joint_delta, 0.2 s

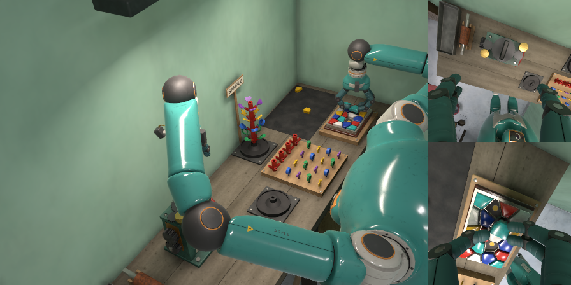R joints -41 65 68 116 -91 96 -15, 195 -590 58, 0 0 -100, -99 -16 0, 25, tips 0 -23 130, 12 19 131, -12 18 131. L joints 131 49 -62 79 -72 114 -23, 500 79 308, 0 0 -100, 0 -100 0, 126, tips 0 75 145, 12 -74 147, -12 -74 147. Torso joints 399. Base. Camera 78 821 1080, 34 -70 -63, -93 -34 -13

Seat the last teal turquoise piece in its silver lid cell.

R494500500500502496500485t500506498i500495498m500495498 L501500500500500500500500 B500500500
